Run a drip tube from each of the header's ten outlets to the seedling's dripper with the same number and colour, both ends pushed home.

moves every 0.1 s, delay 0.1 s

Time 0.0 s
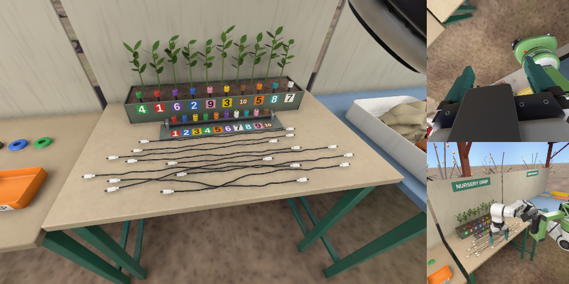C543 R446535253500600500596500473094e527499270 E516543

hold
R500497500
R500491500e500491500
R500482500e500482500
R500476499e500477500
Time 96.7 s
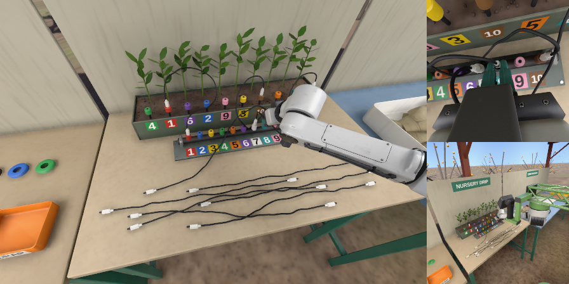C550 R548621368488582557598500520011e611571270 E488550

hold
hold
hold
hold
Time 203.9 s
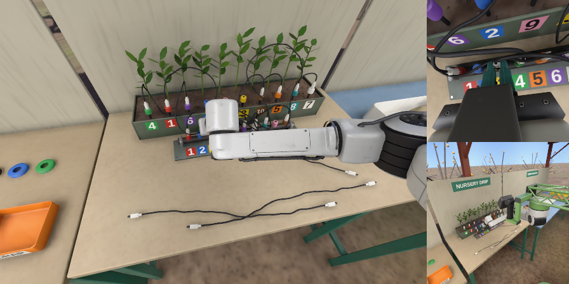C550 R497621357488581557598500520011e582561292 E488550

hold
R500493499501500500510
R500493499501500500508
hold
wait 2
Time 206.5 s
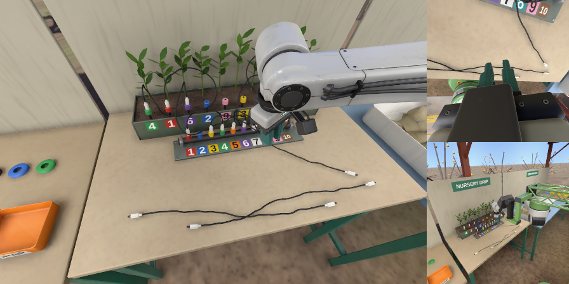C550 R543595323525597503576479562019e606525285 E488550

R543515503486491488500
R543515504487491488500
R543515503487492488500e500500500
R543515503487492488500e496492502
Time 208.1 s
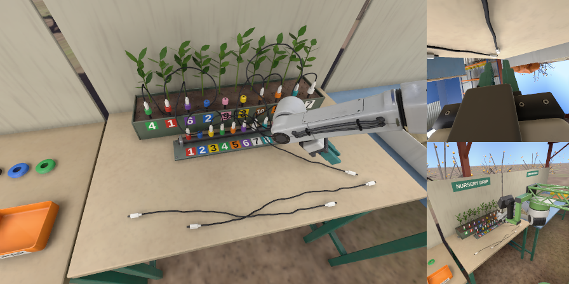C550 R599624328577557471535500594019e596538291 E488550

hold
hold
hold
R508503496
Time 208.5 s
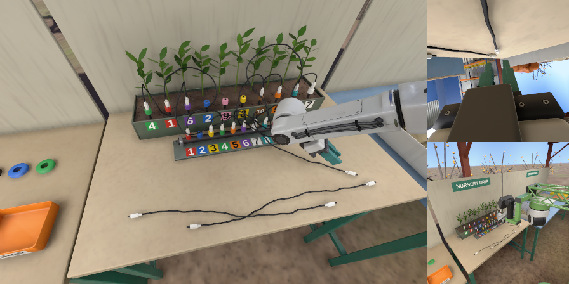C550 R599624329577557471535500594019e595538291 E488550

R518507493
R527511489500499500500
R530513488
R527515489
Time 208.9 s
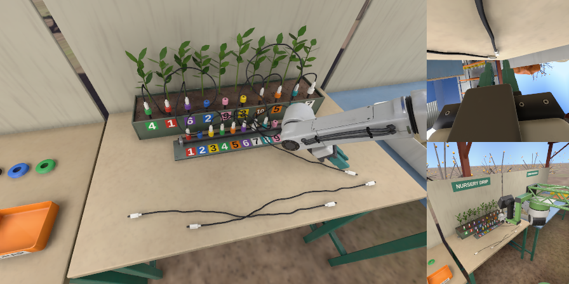C550 R609628325577557472534500594019e602539288 E488550

R521515492501499501500
R512513496
R507509498500500500500
R502505499
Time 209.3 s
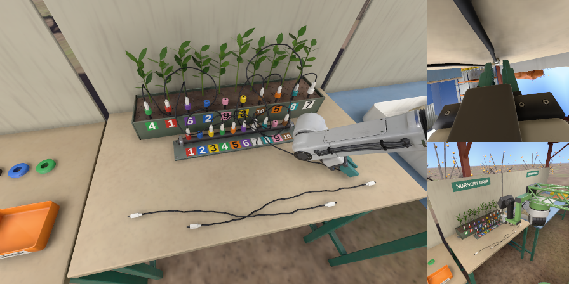C550 R615634322577558473533500594019e605542285 E488550

R500502499
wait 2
R500500500500500500481
Re498496501
hold
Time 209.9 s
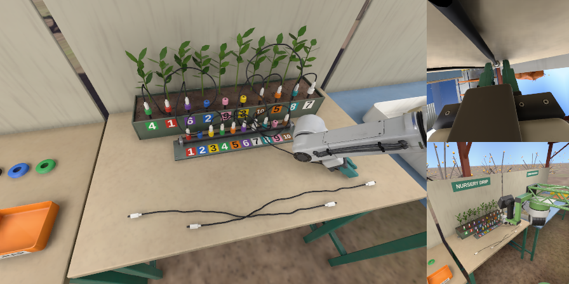C550 R615635322577557473533500594012e605543285 E488550

hold
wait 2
R499498499
R499493500
R496483502502501502500
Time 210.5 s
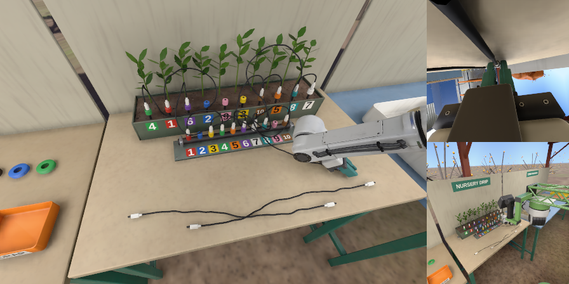C550 R615634322577557473533500594011e605542285 E488550

R491474503505503504500
R485466506508505507500
R479462509511507509500
R475460511512509511500e510467491
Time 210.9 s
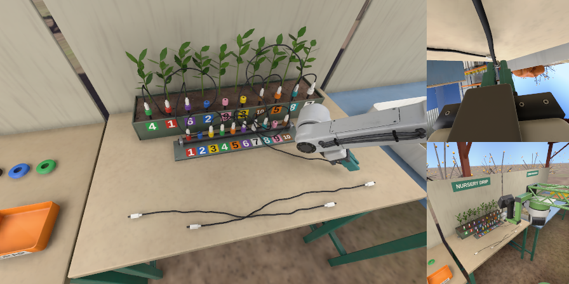C550 R610623324571565474538495592011e609532283 E488550

R473460511513509512500
R473460511513509512500
R473459511513509512500
R472462512513509512500
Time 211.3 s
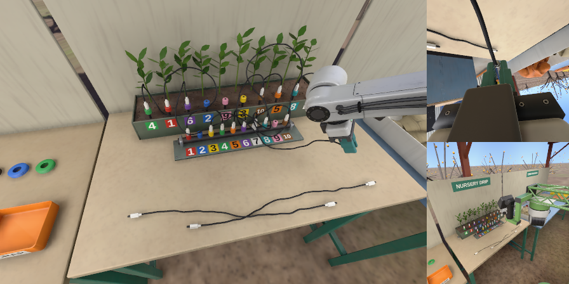C550 R599605329556580480551485584011e613519278 E488550

R469467514514509512500e503480493
R465475516513509512500
R459482518513509512500
R456488520513509512500
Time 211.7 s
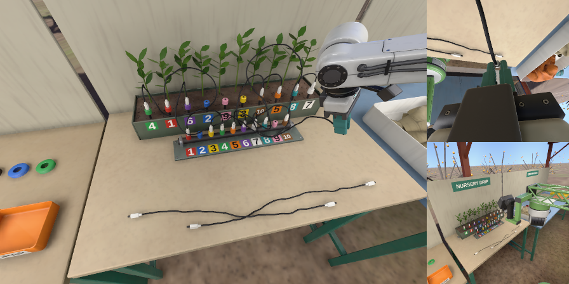C550 R585593335539592491565480573011e614514277 E488550

R454490521514509512500
R454491521514509512500e493503507
R454491521514509512500e491502508
R454490521514508512500
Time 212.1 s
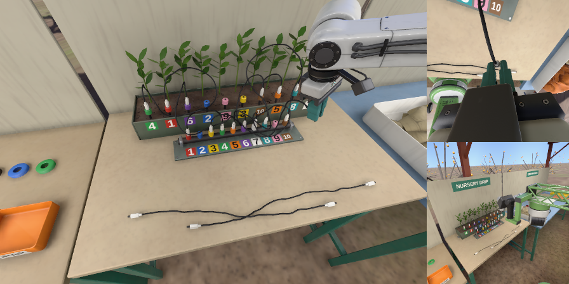C550 R566589344523597505577479560011e610515280 E488550

R454490521514508512500
R454489522514509512500
R454490522513509512500e489509510
R458493523513508512500e487509511
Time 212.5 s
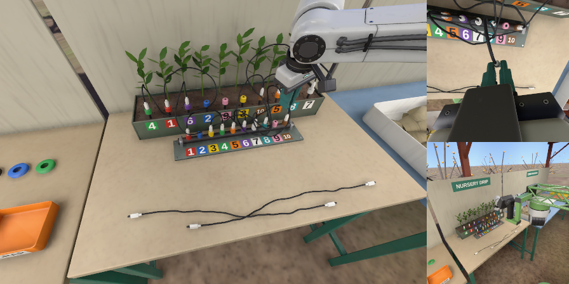C550 R546584353508597523588482545011e606519284 E488550

R463497525514508511500
R471506529513508511500
R480514534512508510500
R487521537512507510500
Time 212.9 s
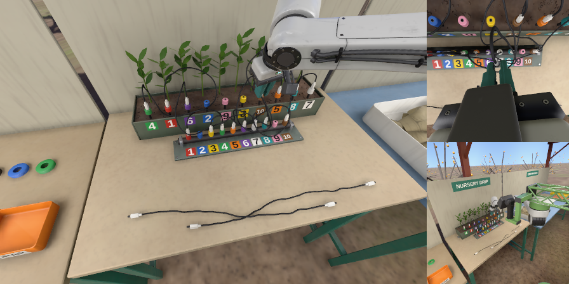C550 R532585364496592540594490531011e601527288 E488550

R491524537511506509500
R493523533509505507500e490527505
R495520528507504505500e489520505
R497516521505503504500e491515504
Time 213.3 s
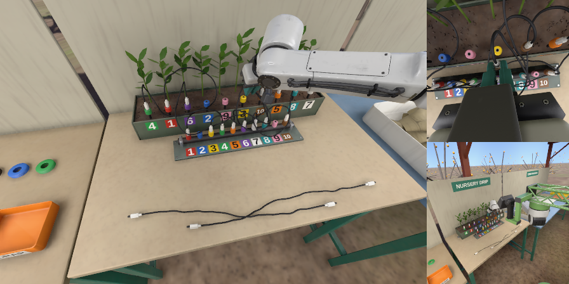C550 R528594379490584553597498522011e597538291 E488550

R499511514503502502500
R499506507
R499502502501500500500
R501501500
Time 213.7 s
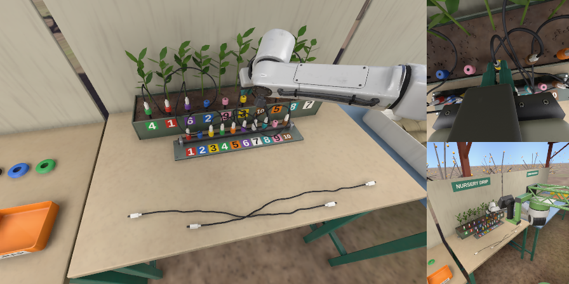C550 R527598384489582556598500520011e594541291 E488550

hold
hold
R500502500501500500500
R500504500502500500500
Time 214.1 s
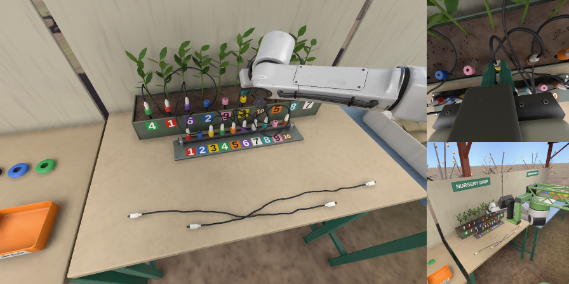C550 R527598384489582556598500520011e595542291 E488550

R500506500
R500507499
R500508499499500500500
R500510499498500500500
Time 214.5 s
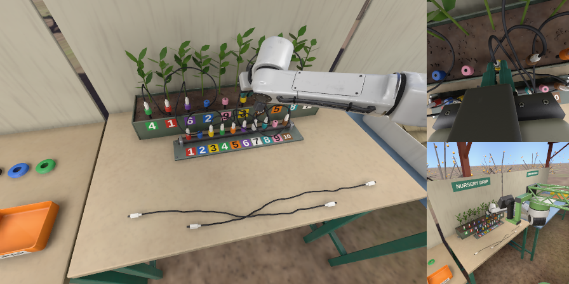C550 R527601384489581558598500520011e595544291 E488550

R500515499497500500500
R500519499
R500523499496500499500
R501524499495500499500
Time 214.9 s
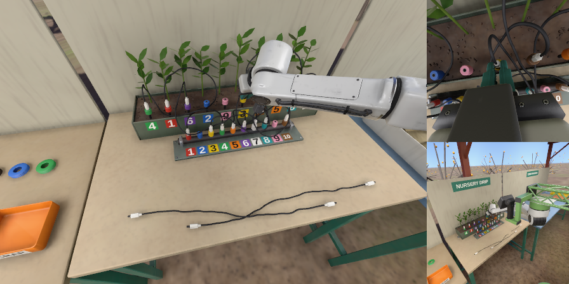C550 R527603384488581558598500520011e595546291 E488550

R501523499
hold
hold
R500521499
R500509499497500499500e497497502
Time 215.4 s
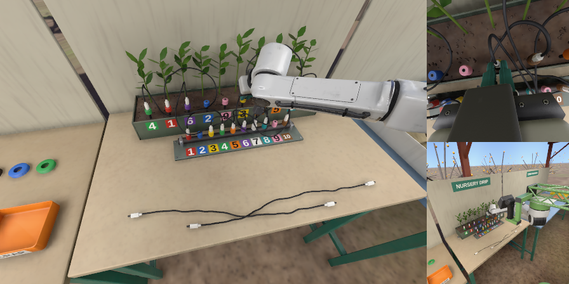C550 R527603385488581558598500520011e595547291 E488550

R500498499499500500500e501492501
R500495499500500500500e501496500
Re500498500
hold
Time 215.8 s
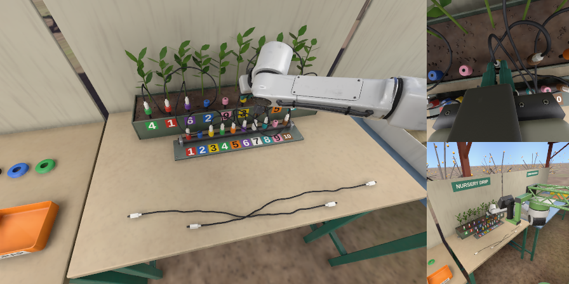C550 R527603384488581558598500520011e595546291 E488550

hold
hold
R500495499500500500510
R500495499500500500508
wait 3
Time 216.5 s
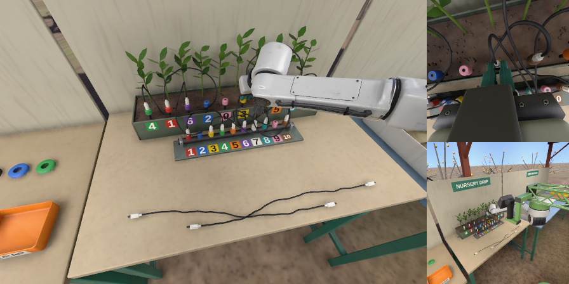C550 R527602384488581558598500520018e595545291 E488550

hold
R501498499
R501493495
R502485489499499499500
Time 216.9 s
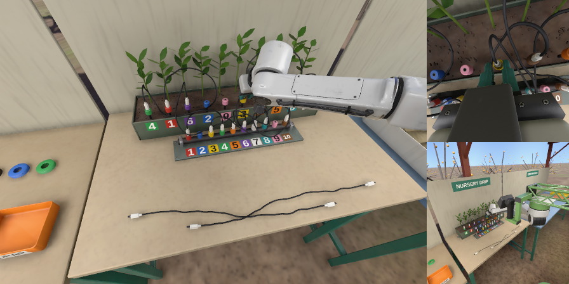C550 R527601383488581558598500520019e596544290 E488550

R504475482498497497500
R507470475496495493500e513469495
R508469469494493490500e512461495
R510476467492491488500e510462494
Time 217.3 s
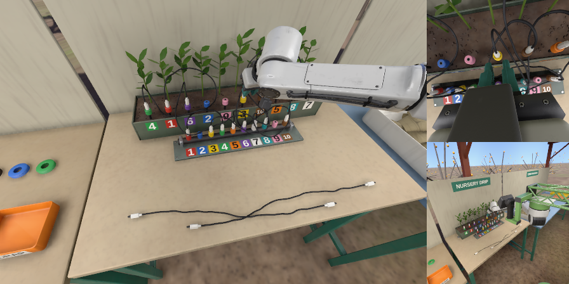C550 R529591375491584554597494525019e601533288 E488550

R511487465490489487500e507468494
R513496465490489487500
R513502465490489487500
R513504465490489486500
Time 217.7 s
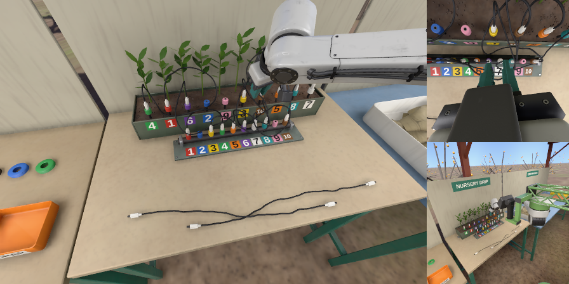C550 R534586361499591542589482541019e604522286 E488550

R513505465490489486500e502482496
R514504465490489486500e501480496
R514504465490489486500e499482497
R513504465490489486500e498486498
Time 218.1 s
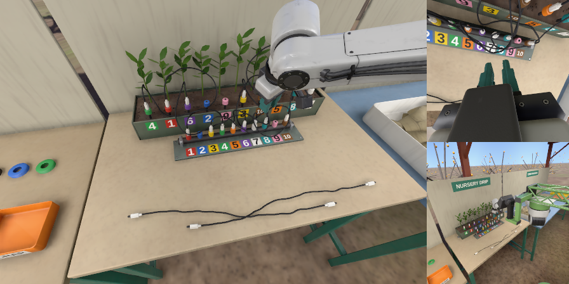C550 R540588346512594531577472558019e605515284 E488550

R514504466490489486500e497485498
R514504466490489487500e497486498
R514504467491489487500e496488499
R515507468491489486500e495491501
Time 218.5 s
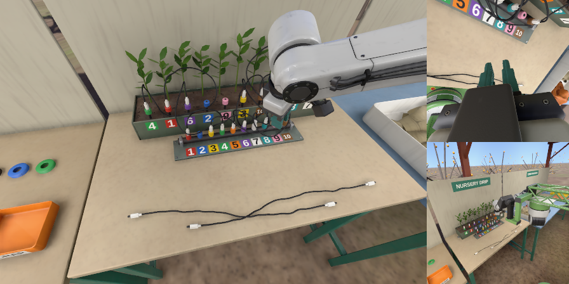C550 R546590330528594520557467575019e604509283 E488550

R515511470490489486500e493494503
R515515472490489487500
R516517474491489487500
R517518475491489486500
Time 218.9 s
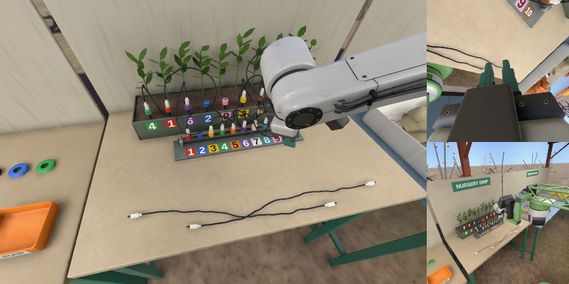C550 R552595320542590514540468586019e602508284 E488550

R517518475491489486500
R517518475490489487500
R517518476490489487500e487508509
R515520477491489486500e486510511
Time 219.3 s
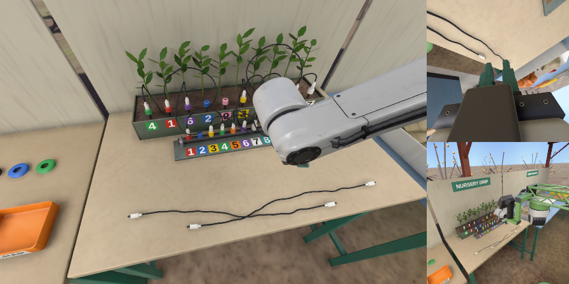C550 R559603309557582510520474595019e598511288 E488550

R514523478491489486500e483516513
R513525480491490487500
R512526481491490487500
R511527483491489487500
